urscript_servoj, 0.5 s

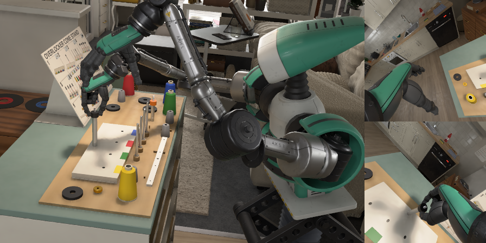R joints 87 44 -53 91 56 -88 37, 636 -223 1012, 0 1 -100, 100 -2 0, 10, tips 12 29 124, 18 62 126, 7 45 69, -10 41 62, -22 40 56. L joints 117 18 -47 68 55 -113 35, 585 120 1251, 0 0 -100, -100 0 0, 96, tips 15 12 123, 21 -106 124, 4 -106 125, -13 -107 122, -28 -104 102. Torso joints 186. Base. Camera 602 1126 1627, -17 -89 -43, -99 15 8
servoj([1.5251, 0.7718, -0.9179, 1.5943, 0.9701, -1.5396, 0.6487]) # right
rq_move(229) # right
set_thumb([0.012, 0.029, 0.124]) # right
set_index([0.018, 0.062, 0.126]) # right
set_middle([0.007, 0.045, 0.069]) # right
set_ring([-0.010, 0.041, 0.062]) # right
set_little([-0.022, 0.040, 0.056]) # right
servoj([2.0449, 0.3183, -0.8119, 1.1924, 0.9619, -1.9726, 0.6094]) # left
rq_move(0) # left
set_thumb([0.015, 0.012, 0.123]) # left
set_index([0.021, -0.106, 0.124]) # left
set_middle([0.004, -0.106, 0.125]) # left
set_ring([-0.013, -0.107, 0.122]) # left
set_little([-0.028, -0.104, 0.102]) # left
set_torso([0.186])
set_base([0.000, 0.000, 0.0000])

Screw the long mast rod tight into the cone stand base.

rq_move(210) # right
set_thumb([0.012, 0.025, 0.125]) # right
set_index([0.017, 0.068, 0.126]) # right
set_little([-0.021, 0.040, 0.056]) # right
